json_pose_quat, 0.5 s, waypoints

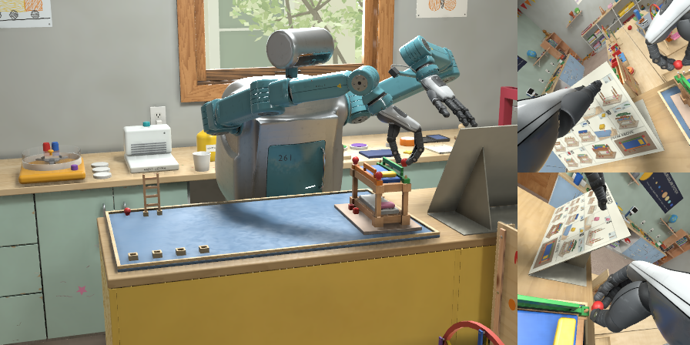R 674 49 188, 0 0 -100, 66 75 0, 11, tips 15 34 124, 23 61 125, 6 60 125. L 579 224 240, 0 0 -100, -97 -23 0, 30, tips 55 -104 75, 27 -143 97, 4 -153 102. Base. Camera 2159 -974 591, -89 38 -24, 39 92 -1
{"right": {"position": [0.674, 0.049, 0.188], "rotation": [0.000, 0.354, 0.935, -0.003], "gripper": 0.011, "thumb": [0.015, 0.034, 0.124], "index": [0.023, 0.061, 0.125], "middle": [0.006, 0.060, 0.125]}, "left": {"position": [0.579, 0.224, 0.240], "rotation": [0.001, -0.785, 0.620, 0.001], "gripper": 0.030, "thumb": [0.055, -0.104, 0.075], "index": [0.027, -0.143, 0.097], "middle": [0.004, -0.153, 0.102]}, "base": [0.000, 0.000, 0.000]}

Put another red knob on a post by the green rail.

{"right": {"position": [0.677, 0.053, 0.175], "rotation": [0.002, 0.356, 0.934, 0.001], "gripper": 0.000, "thumb": [0.016, 0.043, 0.121], "index": [0.023, 0.056, 0.123], "middle": [0.006, 0.056, 0.123]}, "left": {"gripper": 0.029, "index": [0.027, -0.143, 0.098], "middle": [0.005, -0.153, 0.101]}}
